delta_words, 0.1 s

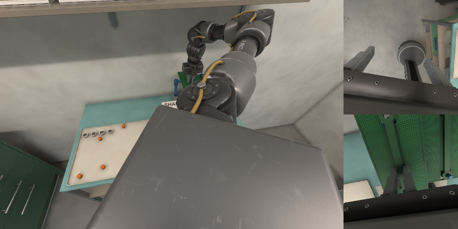R 115 527 703, -3 99 14, 98 0 18, 13. L -564 368 -224, 0 100 0, 34 0 94, 110. Base. Head -70 51. Camera 759, 0 78 63, 100 0 0

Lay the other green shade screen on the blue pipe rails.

R down 11 near 1 tipaway 0 close 13 L right 0 B500500500 E500500
